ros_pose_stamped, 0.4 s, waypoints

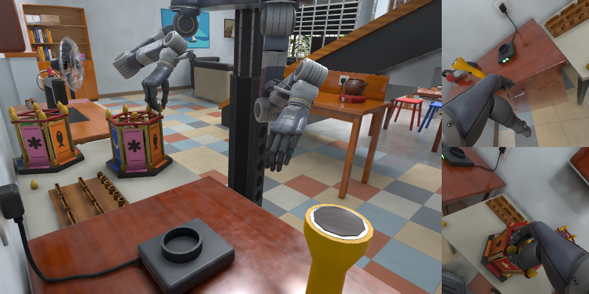R 352 -89 962, 0 2 -100, 100 0 0, 13, tips 15 32 124, 24 60 126, 6 58 125, -10 42 60, -21 41 54. L 350 379 893, 0 0 -100, -100 0 0, 96, tips 15 12 123, 21 -106 124, 4 -106 125, -13 -107 122, -28 -104 102. Base. Camera 969 647 1181, -74 -56 -37, -60 80 1
right_pose: {position: {x: 0.3524, y: -0.0893, z: 0.9625}, orientation: {x: -0.708, y: -0.706, z: -0.005, w: 0.008}}
right_gripper: {position: 0.0126}
right_thumb: {thumb_x: 0.0152, thumb_y: 0.0316, thumb_z: 0.1245}
right_index: {index_x: 0.0240, index_y: 0.0605, index_z: 0.1256}
right_middle: {middle_x: 0.0064, middle_y: 0.0579, middle_z: 0.1253}
right_ring: {ring_x: -0.0096, ring_y: 0.0418, ring_z: 0.0597}
right_little: {little_x: -0.0211, little_y: 0.0408, little_z: 0.0541}
left_pose: {position: {x: 0.3500, y: 0.3792, z: 0.8933}, orientation: {x: 0.707, y: -0.707, z: -0.001, w: 0.001}}
left_gripper: {position: 0.0960}
left_thumb: {thumb_x: 0.0151, thumb_y: 0.0120, thumb_z: 0.1231}
left_index: {index_x: 0.0211, index_y: -0.1057, index_z: 0.1242}
left_middle: {middle_x: 0.0040, middle_y: -0.1062, middle_z: 0.1253}
left_ring: {ring_x: -0.0125, ring_y: -0.1069, ring_z: 0.1215}
left_little: {little_x: -0.0281, little_y: -0.1044, little_z: 0.1022}
base: {forward: 0.0000, left: 0.0000, turn_left: 0.000}

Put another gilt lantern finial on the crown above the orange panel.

right_pose: {position: {x: 0.3524, y: -0.0893, z: 0.9485}, orientation: {x: -0.708, y: -0.706, z: -0.006, w: 0.008}}
right_gripper: {position: 0.0004}
right_thumb: {thumb_x: 0.0153, thumb_y: 0.0386, thumb_z: 0.1226}
right_index: {index_x: 0.0236, index_y: 0.0578, index_z: 0.1248}
right_middle: {middle_x: 0.0062, middle_y: 0.0543, middle_z: 0.1237}
right_ring: {ring_x: -0.0097, ring_y: 0.0418, ring_z: 0.0596}
right_little: {little_x: -0.0207, little_y: 0.0408, little_z: 0.0540}
left_pose: {position: {x: 0.3503, y: 0.3789, z: 0.8934}, orientation: {x: 0.707, y: -0.707, z: -0.001, w: 0.000}}
base: {forward: -0.0001, left: 0.0002, turn_left: 0.000}
